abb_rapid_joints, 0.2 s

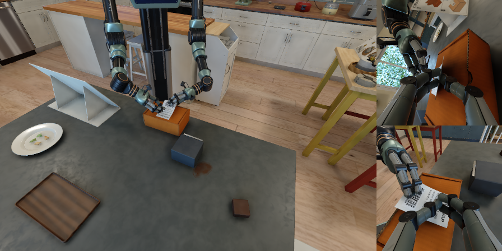R joints 12 1 69 55 -71 3, 529 -68 891, 24 76 -61, 95 -30 -1, 0, tips 0 -3 144, 12 5 146, -12 6 146. L joints 11 -3 51 79 -70 -91, 481 -9 878, 21 -94 -28, -44 16 -88, 0, tips 0 7 144, 12 -3 146, -12 -6 146. Torso joints 875. Base. Camera 1261 -140 1469, -69 21 -69, 26 96 3
T_ROB_R: MoveAbsJ [11.8,1.1,68.6,54.8,-70.7,2.9], vmax, fine, tool0;
T_ROB_R: g_MoveTo 0.0;
T_ROB_R: Set_thumb [0.0,-3.0,144.5];
T_ROB_R: Set_index [11.5,5.3,146.2];
T_ROB_R: Set_middle [-11.5,5.5,146.0];
T_ROB_L: MoveAbsJ [11.4,-2.9,51.1,78.6,-69.7,-90.7], vmax, fine, tool0;
T_ROB_L: g_MoveTo 0.0;
T_ROB_L: Set_thumb [0.0,7.0,144.0];
T_ROB_L: Set_index [11.5,-3.2,145.5];
T_ROB_L: Set_middle [-11.5,-5.7,146.0];
Set_torso [874.8];
Set_base [0.0,0.0,0.0];

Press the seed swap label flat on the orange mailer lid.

T_ROB_R: MoveAbsJ [13.5,0.8,62.8,58.0,-68.2,-1.7], vmax, fine, tool0;
T_ROB_R: Set_thumb [0.0,-2.4,143.3];
T_ROB_R: Set_index [11.5,4.6,145.4];
T_ROB_R: Set_middle [-11.5,4.7,145.2];
T_ROB_L: MoveAbsJ [11.4,-2.9,51.1,78.6,-69.8,-90.8], vmax, fine, tool0;
T_ROB_L: g_MoveTo 0.5;
T_ROB_L: Set_thumb [0.0,-13.9,131.9];
T_ROB_L: Set_index [11.5,15.7,134.5];
T_ROB_L: Set_middle [-11.5,12.3,136.9];
